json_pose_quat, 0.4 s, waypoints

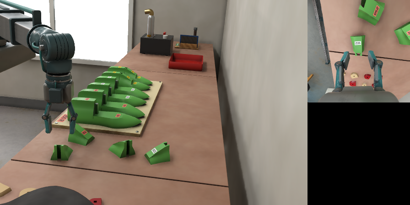R 548 -466 89, 0 1 -100, 98 18 0, 52. Camera 907 -1310 493, -11 94 -33, 99 14 5
{"arm": {"position": [0.548, -0.466, 0.089], "rotation": [0.002, -0.640, -0.768, -0.002], "gripper": 0.052}}

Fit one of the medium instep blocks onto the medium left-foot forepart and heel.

{"arm": {"position": [0.548, -0.474, 0.038], "rotation": [0.001, -0.631, -0.775, 0.002]}}
